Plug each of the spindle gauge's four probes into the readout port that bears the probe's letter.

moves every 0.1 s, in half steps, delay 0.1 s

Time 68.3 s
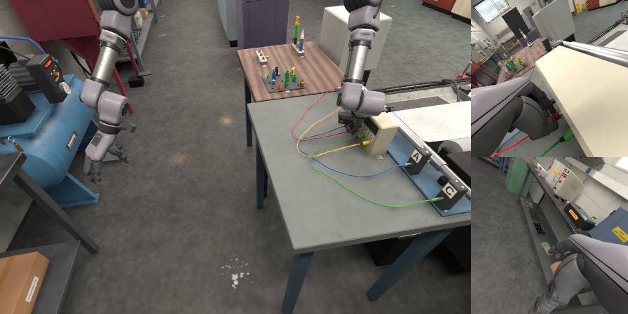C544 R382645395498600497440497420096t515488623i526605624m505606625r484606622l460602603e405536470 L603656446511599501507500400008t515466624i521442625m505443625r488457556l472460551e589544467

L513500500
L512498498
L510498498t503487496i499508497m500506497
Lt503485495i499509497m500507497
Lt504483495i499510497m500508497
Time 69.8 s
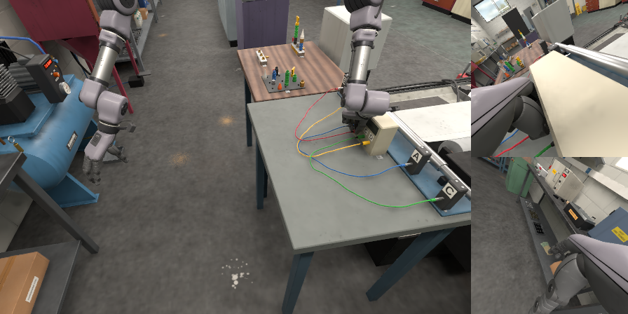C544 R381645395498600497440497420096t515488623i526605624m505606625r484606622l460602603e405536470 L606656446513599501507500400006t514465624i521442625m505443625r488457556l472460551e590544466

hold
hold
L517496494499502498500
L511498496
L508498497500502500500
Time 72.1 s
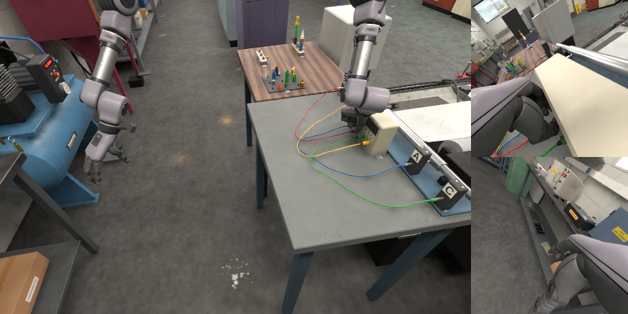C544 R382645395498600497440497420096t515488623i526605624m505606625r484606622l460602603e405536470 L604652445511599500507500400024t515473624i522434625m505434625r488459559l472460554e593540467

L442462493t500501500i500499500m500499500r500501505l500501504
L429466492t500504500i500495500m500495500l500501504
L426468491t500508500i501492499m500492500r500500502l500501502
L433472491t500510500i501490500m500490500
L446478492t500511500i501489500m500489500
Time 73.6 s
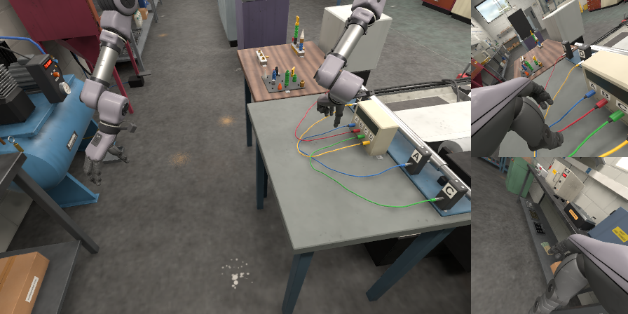C544 R382645395498600497440497420096t515488623i526605624m505606625r484606622l460602603e405536470 L579638442511599501507500400054t515488624i524418625m505418625r489460566l473462559e596536469

hold
hold
hold
hold
hold
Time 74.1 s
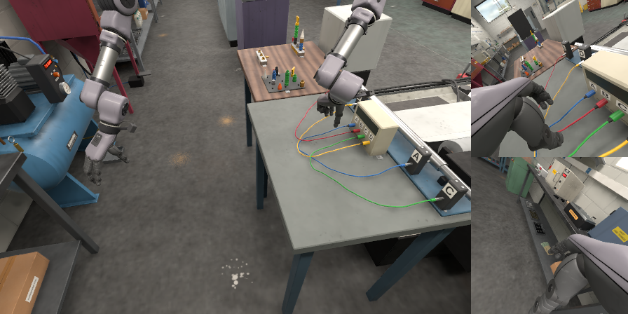C544 R382645395498600497440497420096t515488623i526605624m505606625r484606622l460602603e405536470 L579638442511599501507500400054t515488624i524418625m505418625r489460566l473462559e596536469

done
